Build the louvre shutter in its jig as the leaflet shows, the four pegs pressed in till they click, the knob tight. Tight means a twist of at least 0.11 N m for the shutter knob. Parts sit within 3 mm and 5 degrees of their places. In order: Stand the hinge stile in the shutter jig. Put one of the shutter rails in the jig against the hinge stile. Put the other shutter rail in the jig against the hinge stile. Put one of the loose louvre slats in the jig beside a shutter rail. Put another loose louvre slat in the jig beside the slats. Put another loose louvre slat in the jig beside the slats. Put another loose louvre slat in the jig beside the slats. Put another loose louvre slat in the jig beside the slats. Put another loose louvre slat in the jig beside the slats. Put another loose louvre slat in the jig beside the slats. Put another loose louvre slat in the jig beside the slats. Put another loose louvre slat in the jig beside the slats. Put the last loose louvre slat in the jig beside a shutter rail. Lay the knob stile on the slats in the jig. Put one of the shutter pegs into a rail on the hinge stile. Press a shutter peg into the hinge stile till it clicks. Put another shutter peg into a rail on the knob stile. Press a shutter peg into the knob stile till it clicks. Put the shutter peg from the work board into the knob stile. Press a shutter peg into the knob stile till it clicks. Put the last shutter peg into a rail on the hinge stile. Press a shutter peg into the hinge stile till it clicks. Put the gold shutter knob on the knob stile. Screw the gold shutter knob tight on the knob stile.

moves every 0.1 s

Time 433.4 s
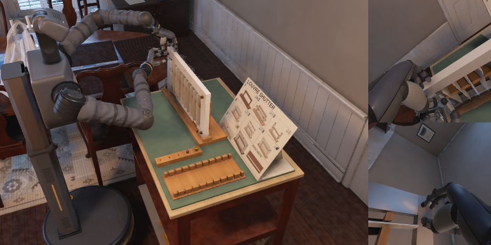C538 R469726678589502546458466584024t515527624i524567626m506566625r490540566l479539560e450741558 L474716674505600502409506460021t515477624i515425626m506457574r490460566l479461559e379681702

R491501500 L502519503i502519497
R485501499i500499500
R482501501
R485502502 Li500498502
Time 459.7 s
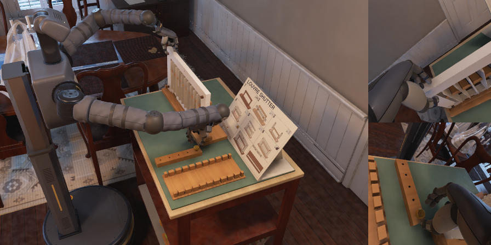C538 R509773557500600500408500540033t515523625i523571625m507571626r490541566l478539559e465713518 L475716674502600501409502460018t515477624i515431624m506457575r490460566l479461559e380681701

R501502501 Li500497502
R501508501
R501514500500499500500e499503503 Li500496502
R501516501e499503504
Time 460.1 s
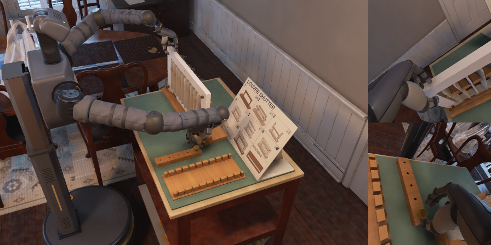C538 R509777557500600500408500539033t515523625i523571625m507571626r490541566l478539559e465713518 L475716674502600501409502460019t515477624i515429626m506457574r490460566l479461559e380681701

R501514501
R501512501
R501508501 Li499499500
R501505501
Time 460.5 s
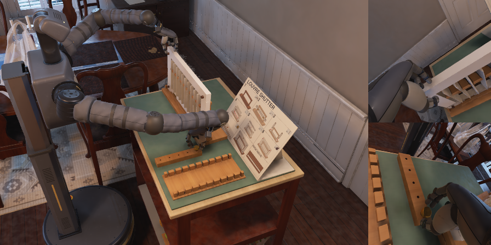C538 R508781557500600500408500539033t515523625i523571625m507571626r490541566l478539559e465715520 L475716674502600501409503460019t515477624i515429626m506457574r490460566l479461559e380681701

hold
Li500499500
hold
hold
Li500499500
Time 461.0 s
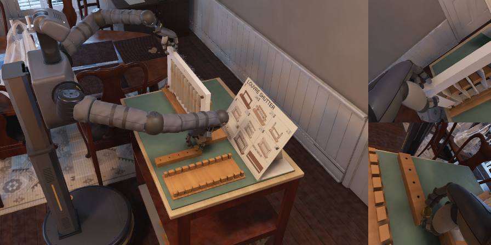C538 R508781557500600500408500539033t515523625i523571625m507571626r490541566l478539559e465715520 L475716674502600501409503460019t515477624i515430625m506457574r490460566l479461559e380681701

hold
Rt500508500i500492500m500494500
Ri500490500
Rt500508500i500495500m500494500
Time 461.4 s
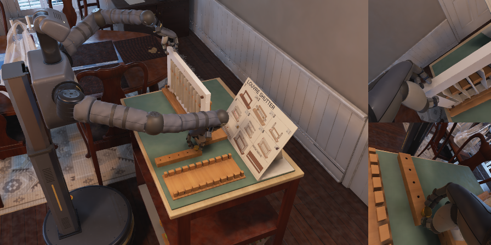C538 R508781557500600500408500539026t515526625i523567626m507568626r490541566l478539559e465715520 L475716675502600501409502460018t515477624i515431625m506457575r490460566l479461559e380681701

Rt500503500i500498500 Li499497501
Rt501509497i500497498m500497498r500500499
Rt502516495i499493498m499494497r500500497l501500497
Ri499493498
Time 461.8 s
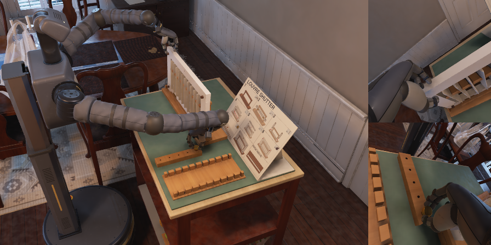C538 R509781557500600500408500539018t515532624i524564625m506564625r490541564l479539558e465715520 L475716674502600501409502460018t515477624i515430625m506457575r490460566l479461559e380681701

Rt502515495i499492498m499493497r500500497 Li500497502
R501500501i499491497r500500497l501501498
R501497501t501515495i498490497m500492497l501500498 Li500497501
R502494501i498490497r499500497l500500498
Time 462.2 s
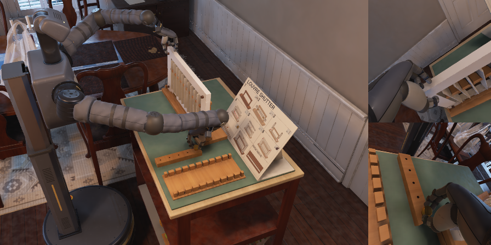C538 R509780557500600500408500539017t515532624i524564625m506564624r491541561l480540555e465715519 L475716674502600501409503460019t515477624i515429626m506457574r490460566l479461559e380681701

R502491501t501516495r499500497l500500498
R501488501
R501483501m500493498r500501497l500501498
R498479503499498497500
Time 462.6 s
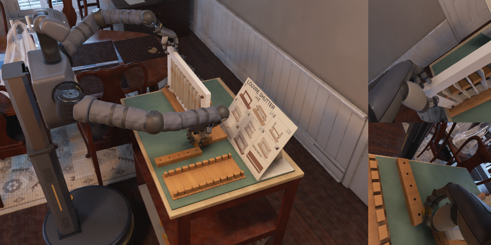C538 R509774557501600500408501539017t515532624i524564625m506564625r490541558l479540552e465713518 L475716674502600501409503460019t515477624i515429626m506457575r490460566l479461559e380681701

R494476506497493491500
R490475508496489488500r500501499l500501499 Li500499501
R487477509496488487500e496480478
R486481511497488486500t502518494i498489497m500492497r500501499e497480482 Li500499500
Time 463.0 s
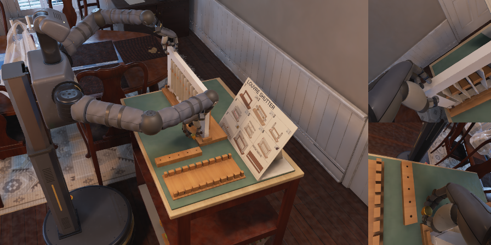C538 R504763560520598496405520524017t515532624i524564625m506563625r490542557l478541551e464705508 L475716674502600501409503460019t515477624i515429626m506457574r490460566l479461559e380681701

R487484512497488486500t502517494i499490497r500501499e496485485
R488485513496489487500t501516495m500493497 Li500499500
R490486513496489487500
R491487514496489487500
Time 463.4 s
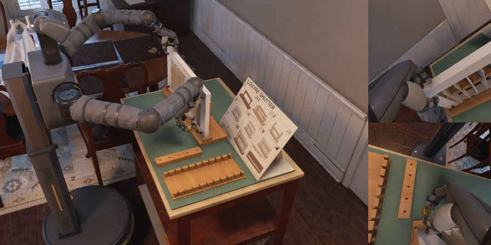C538 R500756565541591496409541506016t514532624i524563625m506563625r490543556l478542551e463699503 L475716675502600501409502459018t515477624i515430625m506457575r490460566l479461559e380682701

R491489515496489487500
R491490516496489486500t502515495i498491497
R492490516495489486500
R493491517495489486500
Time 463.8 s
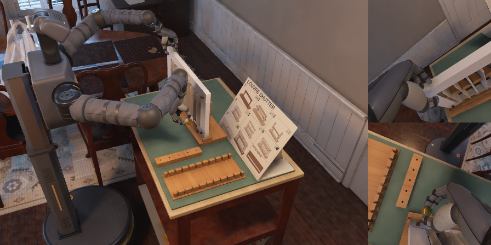C538 R496751571560580499420559488017t514531624i524563625m506563625r490543556l478542551e463696505 L475716675502600501409502459018t515477624i515430625m506457575r490460566l479461559e380682701

R495492519495489486500m500494498
R495493520495489486500
R496492521495490485500
R496492523495490485500
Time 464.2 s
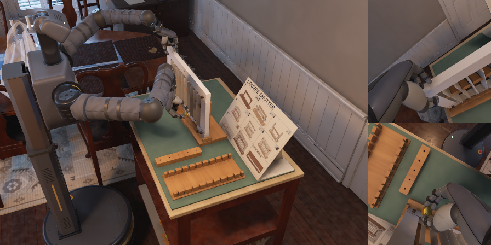C538 R494747580576565505439574472017t514531624i524563625m506563625r490543556l478542551e465693511 L475716675502600501409502459018t515477624i515430625m506457575r490460566l479461559e380682701

R496492524495490486500e504490523
R496492526495490486500e503488525
R496491528495491485500 Li499497501
R495490530494491485500
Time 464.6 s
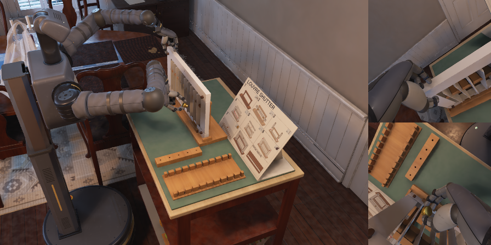C538 R492743590586550512458582460017t514532624i524563625m506563625r490543556l478542551e466688522 L475716674502600501409502460018t515477624i515430625m506457575r490460566l479461559e380681701

R495488533494491485500
R494488535494491485500
R492486536494491485500
R491483538495490485500
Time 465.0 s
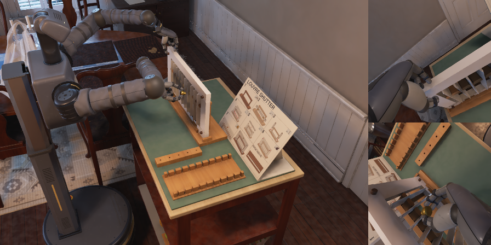C538 R489736605593530520484585449017t514532624i524563625m506563625r490543556l478542551e465685538 L475716674502600501409503460019t515477624i515429626m506457575r490460566l479461559e380681701

R490482540494490485500 Li500499501
R490481542494491485500
R491479542494491485500
R494482536495491487500
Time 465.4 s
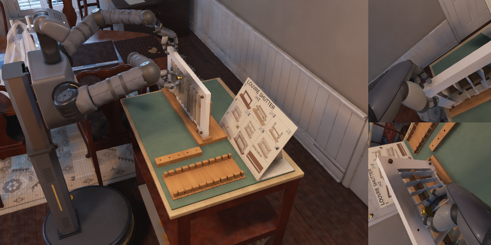C538 R484726625594509534514580441017t514531624i524563625m506563625r490543556l478542551e460680555 L475716675503600501409503460019t515477624i515429626m506457574r490460566l479461559e380681701

R500488525496493489500 Li500499500
R504494514497495493500
R504499506
R502501502 Li500499500
